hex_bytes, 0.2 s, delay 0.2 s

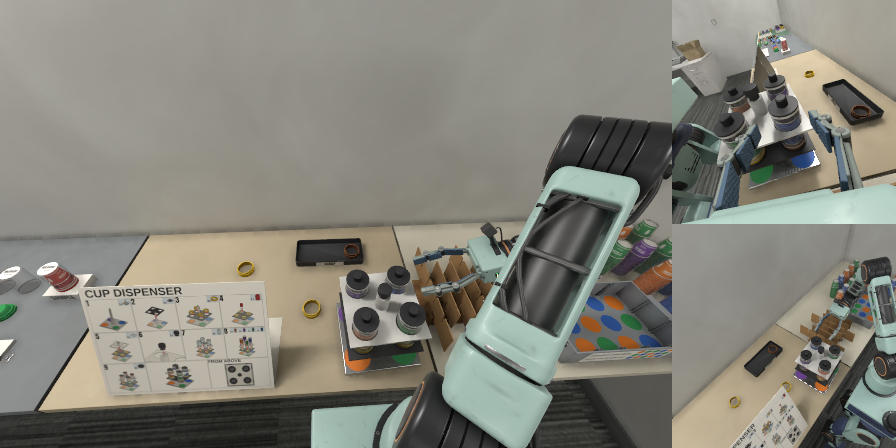R 228 554 390, -90 43 0, -1 -1 100, 82. Base. Camera 774, 0 69 72, 100 0 0

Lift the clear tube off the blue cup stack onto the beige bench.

82180390B7FB802807677800800800
